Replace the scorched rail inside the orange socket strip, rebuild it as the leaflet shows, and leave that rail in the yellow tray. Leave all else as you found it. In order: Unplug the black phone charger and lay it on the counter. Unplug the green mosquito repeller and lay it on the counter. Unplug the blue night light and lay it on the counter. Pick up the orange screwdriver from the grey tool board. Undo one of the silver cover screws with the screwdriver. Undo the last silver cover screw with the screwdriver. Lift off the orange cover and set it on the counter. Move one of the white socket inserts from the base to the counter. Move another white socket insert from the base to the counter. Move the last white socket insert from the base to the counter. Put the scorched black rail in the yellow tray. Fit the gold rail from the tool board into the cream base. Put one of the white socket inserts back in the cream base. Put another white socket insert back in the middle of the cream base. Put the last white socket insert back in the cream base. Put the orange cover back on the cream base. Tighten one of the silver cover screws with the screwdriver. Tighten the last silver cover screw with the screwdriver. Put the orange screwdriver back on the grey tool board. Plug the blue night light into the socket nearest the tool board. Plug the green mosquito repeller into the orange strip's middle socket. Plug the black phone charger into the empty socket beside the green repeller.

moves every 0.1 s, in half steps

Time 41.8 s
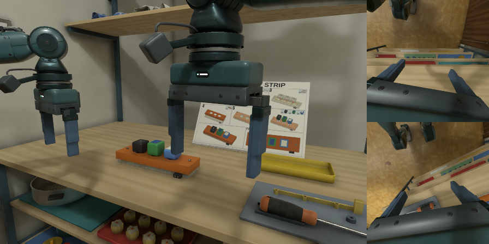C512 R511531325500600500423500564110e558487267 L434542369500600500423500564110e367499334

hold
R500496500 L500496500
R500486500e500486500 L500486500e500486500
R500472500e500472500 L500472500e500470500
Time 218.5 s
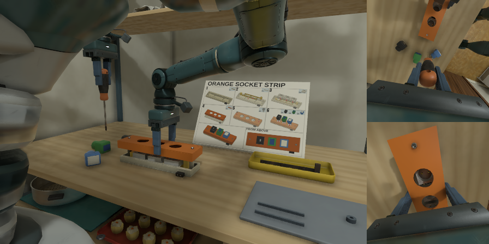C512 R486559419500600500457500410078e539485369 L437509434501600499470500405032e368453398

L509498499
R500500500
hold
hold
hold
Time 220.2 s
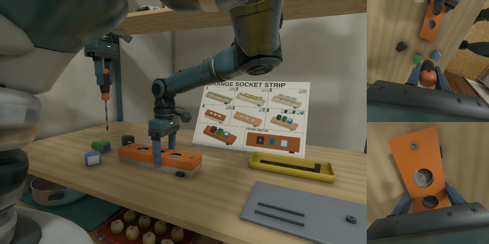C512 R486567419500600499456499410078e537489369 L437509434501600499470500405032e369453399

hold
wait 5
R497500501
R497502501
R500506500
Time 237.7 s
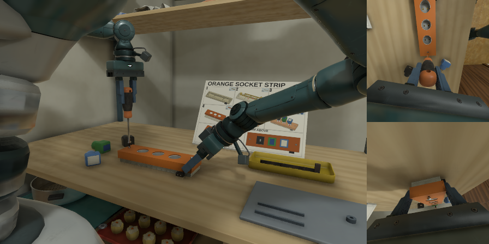C512 R507567409439574530456500410078e572496332 L455524433501600499425501434032e385462404

L499504502500620500500e504504502
L499504502500622500500
L499504502500620500500
L502504501500620500500e506500502
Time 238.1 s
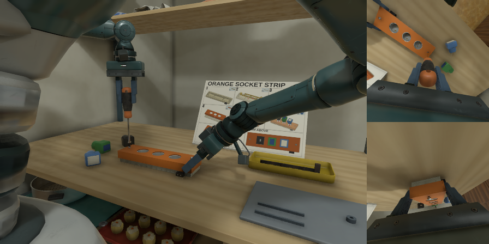C512 R507568409439574530456500410078e571496332 L455524433501600498401501515032e385463404

L502504501500620500500
L502504501500620500500
L502504501500618500500e504502502
L502504501500620500500
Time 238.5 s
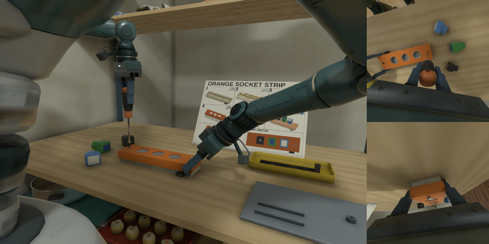C512 R507568409439574530456500410078e571496332 L455524433499600499449501586032e386463405

L502504501500620500500
L502504501500618500500e502500501
L502504501500622500500
L500504500500622500500
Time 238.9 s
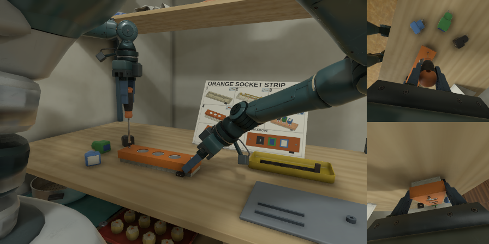C512 R507568409439574530456500410078e571496332 L455524433498600500533501594032e387463405

L501504498500620500500e496500500
L500504500500620500500
L500504500500618500500
L500504500498618499500e493502501
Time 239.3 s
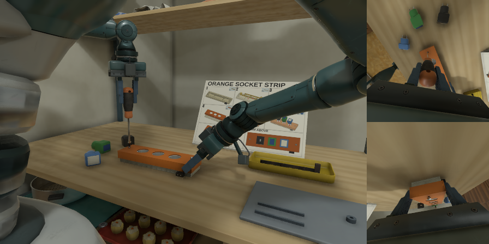C512 R507568409439574530456500410078e572496332 L455524433499600501593501536032e386463405

L500504500498620499500
L500504500500620500500e494500500
L499504497500612500500
L500504500500570500500
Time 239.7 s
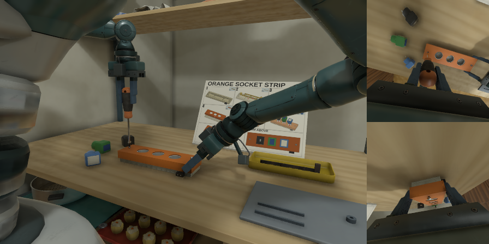C512 R507567409439574530456500410078e572496332 L455524433500600502590501456032e385463404

L500504500500526500500
hold
hold
L500494500498490499500
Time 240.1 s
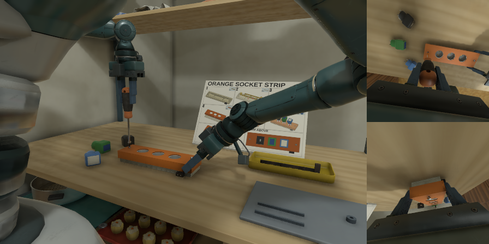C512 R507567409439574530456500410078e572496332 L455524433500600502588501452032e385463404

L500486500498474499500
L500484500500438500500e500490500
L502492501502404501500e504488500
L502498501500388500500e506496502
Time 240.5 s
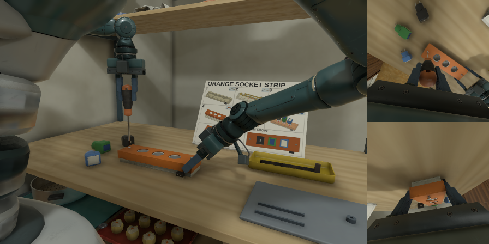C512 R507567409439574530456500410078e572496332 L455522433499600501600501502032e385462404

Re499504497 L502500501500382500500
L499500502500382500500e502498501
L500502500500384500500
Re500498500 L501498503502384501500e502494501
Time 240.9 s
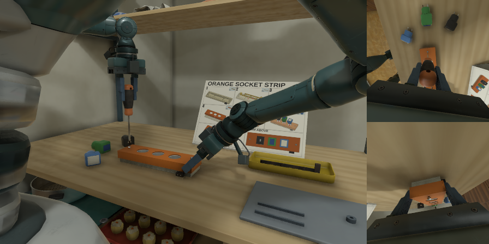C512 R507568409439574530456500410078e571496332 L455522433499600500564500577032e386462405

L500502500500384500500
Re502500501 L499498502500382500500e500496500
L497498501500384500500
L500498500502382501500
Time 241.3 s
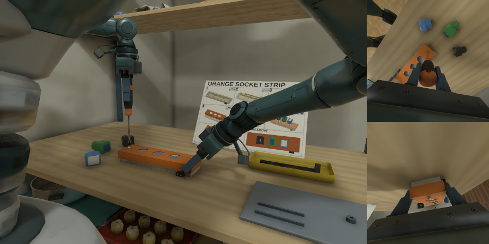C512 R507568409439574530456500410078e571496332 L455522433499600499483501599032e386462405

Re502500501 L500500500500384500500e498496499
L500500500500382500500
L497500501500384500500
L497500501500382500500e496494498
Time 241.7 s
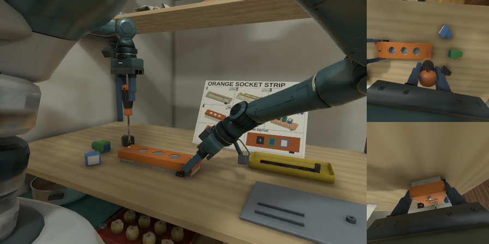C512 R507567409439574530456500410078e572496332 L455522433500600498414501551032e386462405

L498500499500384500500
L501498498500384500500
L501498498502384501500
L499502497502382501500
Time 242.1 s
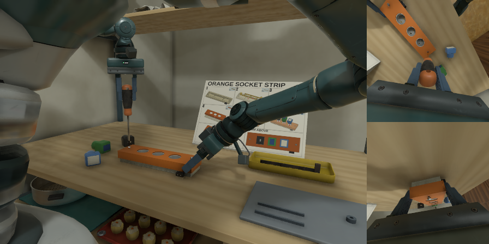C512 R507567409439574530456500410078e572497332 L455522433500600499405500469032e385461404

L500500500500382500500e496494500
Re494500498 L500500500501382498500
L500502500501392498500
L499512497500432500500
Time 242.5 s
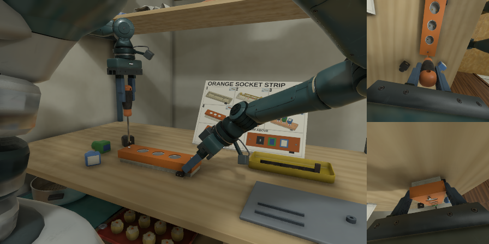C512 R507568409439574530456500410078e572497332 L455523433502600500456501410032e384461404

L502514501500482500500e502502501
L502514501500544500500e504500500
L500506500500592500500e502502501
L499504502500614500500
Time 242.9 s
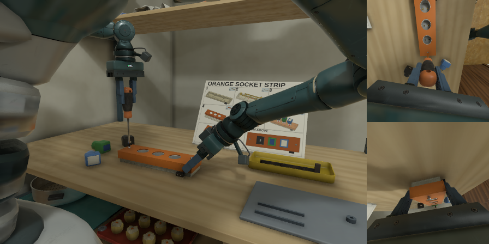C512 R507567409440574530456500410078e572497332 L455524433501600500425501434032e385461404

L499504502500620500500
Re502502501 L499504502500620500500e504502500
L501504503500622500500
L501504503500618500500
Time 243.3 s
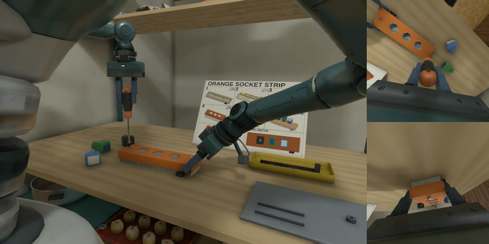C512 R507568409439574530456500410078e572497332 L455524433500600498401501516032e385462404

L502504501500618500500e504502502
L502504501500620500500
L502504501500620500500
Re502502501 L502504501500618500500e502500501
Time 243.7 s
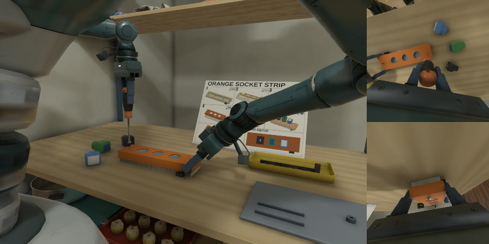C512 R507568409439574530456500410078e571496332 L455524433499600499448500586032e386463405

L502504501500620500500
L502504501500620500500
L502504501499618497500e499502497
L500504500499618497500
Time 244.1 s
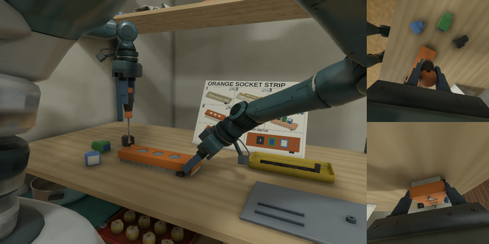C512 R507568409439574530456500410078e572496332 L455524433498600500533501594032e387462405

L501504498501618498500
L503504499500618500500e498500499
L503504499498620499500
L500504500498620499500
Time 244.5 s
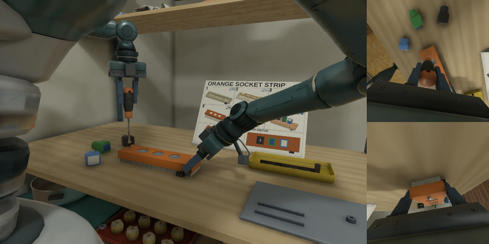C512 R507568409439574530456500410078e572496332 L455524433498600501594501535032e386463405

L501504498498620499500e494502500
L499504497498618499500
L499504497498610499500
L498504499498570499500
